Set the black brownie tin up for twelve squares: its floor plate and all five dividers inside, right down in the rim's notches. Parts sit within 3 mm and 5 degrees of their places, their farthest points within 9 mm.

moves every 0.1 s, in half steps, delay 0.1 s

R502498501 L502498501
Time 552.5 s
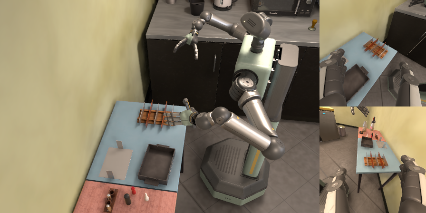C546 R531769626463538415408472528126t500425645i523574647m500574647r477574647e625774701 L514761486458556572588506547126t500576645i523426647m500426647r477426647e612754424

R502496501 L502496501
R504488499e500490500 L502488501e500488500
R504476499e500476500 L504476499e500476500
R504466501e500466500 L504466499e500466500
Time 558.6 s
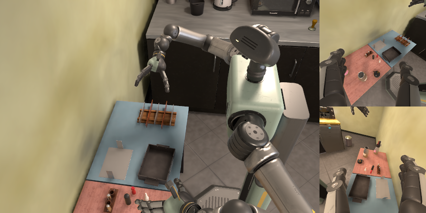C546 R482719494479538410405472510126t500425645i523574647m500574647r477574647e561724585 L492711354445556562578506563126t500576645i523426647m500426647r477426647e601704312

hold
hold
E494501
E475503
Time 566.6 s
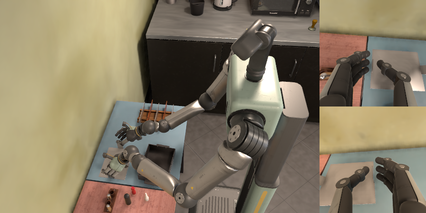C546 R426825495419558512516501599012t500484645i523514647m500514647r477514647e555774519 L416824446436576511517500599014t500518645i523486647m500486647r477486647e517763377

R503516500t500505500i500495500m500495500r500495500 L503518500t500496501i500505500m500505500r500505500
R503510500t500505500i500495500m500495500r500495500 L502510499t500495500i500506500m500506500r500506500
Rt500505500i500495500m500495500r500495500 Lt500494500i500506500m500506500r500506500
Rt500505500i500495500m500495500r500495500 L503498500t500494500i500506500m500506500r500506500
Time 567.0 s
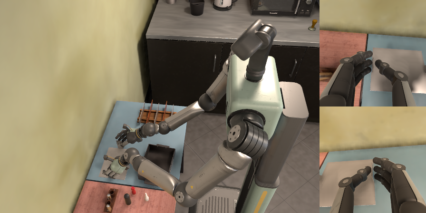C546 R426828494419558512516501599002t500489645i523508647m500508647r477508647e555774518 L416827446436576511517500599003t500513645i523492647m500492647r477492647e517763378

R501498502t500506497i500497498m500497498r500497498 Lt500495500
Rt500517490i500492495m500491495r500491495 Lt500494497i500503498m500504498r500504498
Rt500527483i500488493m500485492r500485492 Lt500483491i500508496m500510495r500510495
Rt500528482i500488494m500483492r500484492 Lt500472482i500513492m500516491r500516491
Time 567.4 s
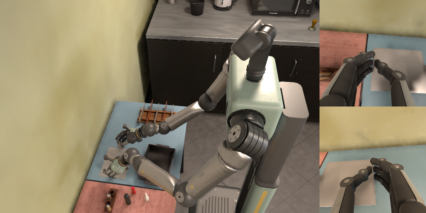C546 R426828494419558512515501599000t500492644i523500643m500507646r477507646e555774518 L417827447436576511517500599000t500510645i523498645m500494647r477494647e517763378

Rm500483491r500483491 Lt500470480i500513493m500518491r500518491
Rm500482491r500482491 L502498499500498500500i500509495m500518491r500518491
hold
Lt500472482i500501500
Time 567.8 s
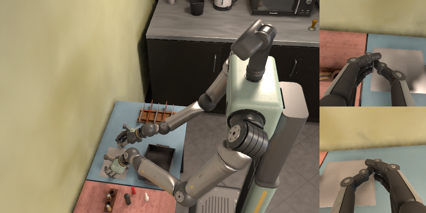C546 R426828494419558512515501599000t500493643i523492639m500507646r477507646e555774518 L417827447436576510517501599000t500509644i523510639m500494647r477495647e517763378

R503494500 L502494499
R503480500 L502480499
R504462502 L503462498
R507442502498502501500e502498516 L506442498e509506498
